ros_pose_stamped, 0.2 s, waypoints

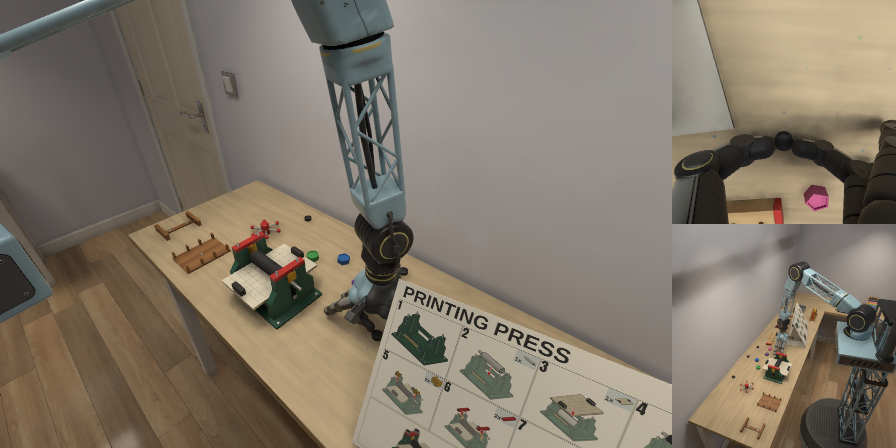R 580 -294 13, 0 0 -100, 13 99 0, 19, tips 0 -23 157, 30 122 159, 0 19 159, -30 122 159. Base. Camera 148 -519 640, 66 50 -56, 58 -81 -3
pose: {position: {x: 0.5802, y: -0.2945, z: 0.0135}, orientation: {x: -0.068, y: -0.998, z: 0.000, w: 0.002}}
gripper: {position: 0.0188}
thumb: {thumb_x: 0.0000, thumb_y: -0.0230, thumb_z: 0.1571}
index: {index_x: 0.0303, index_y: 0.1220, index_z: 0.1594}
middle: {middle_x: 0.0000, middle_y: 0.0191, middle_z: 0.1588}
ring: {ring_x: -0.0303, ring_y: 0.1219, ring_z: 0.1595}
base: {forward: 0.0000, left: 0.0000, turn_left: 0.000}

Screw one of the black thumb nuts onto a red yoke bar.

pose: {position: {x: 0.5794, y: -0.2939, z: 0.0138}, orientation: {x: -0.068, y: -0.998, z: 0.000, w: 0.002}}
gripper: {position: 0.0165}
thumb: {thumb_x: 0.0000, thumb_y: -0.0230, thumb_z: 0.1581}
index: {index_x: 0.0303, index_y: 0.1247, index_z: 0.1567}
middle: {middle_x: 0.0000, middle_y: 0.0191, middle_z: 0.1608}
ring: {ring_x: -0.0303, ring_y: 0.1243, ring_z: 0.1570}
base: {forward: 0.0003, left: 0.0000, turn_left: 0.000}
